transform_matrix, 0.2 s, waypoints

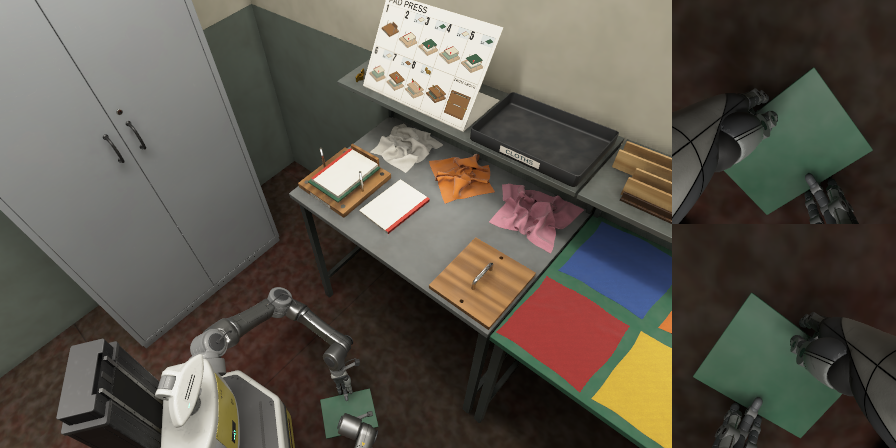R 526 46 87, -1 86 -52, -4 -52 -86, 21, tips 30 104 101, 28 155 105, 6 128 133, -19 153 109. L 525 85 87, -3 -86 -51, -1 -51 86, 21, tips 30 -105 101, 28 -155 105, 6 -128 133, -19 -157 106. Base. Camera 606 -621 2050, 2 65 -76, 97 -19 -14
right matrix: 0.999 -0.037 -0.011 0.526 -0.010 -0.516 0.857 0.046 -0.038 -0.856 -0.516 0.087; gripper: 0.021; thumb: 0.030 0.104 0.101; index: 0.028 0.155 0.105; middle: 0.006 0.128 0.133; ring: -0.019 0.153 0.109
left matrix: 0.999 -0.009 -0.035 0.525 -0.034 -0.512 -0.858 0.085 -0.010 0.859 -0.512 0.087; gripper: 0.021; thumb: 0.030 -0.105 0.101; index: 0.028 -0.155 0.105; middle: 0.006 -0.128 0.133; ring: -0.019 -0.157 0.106
base: 0.000 0.000 0.000

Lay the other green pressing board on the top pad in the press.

right matrix: 0.999 -0.050 -0.008 0.526 -0.018 -0.505 0.863 0.049 -0.047 -0.862 -0.505 0.087; thumb: 0.030 0.104 0.102; index: 0.028 0.154 0.105; ring: -0.019 0.157 0.105
left matrix: 0.999 0.010 -0.031 0.527 -0.021 -0.497 -0.868 0.083 -0.024 0.868 -0.496 0.087; thumb: 0.031 -0.104 0.101; index: 0.029 -0.155 0.105; ring: -0.019 -0.157 0.105
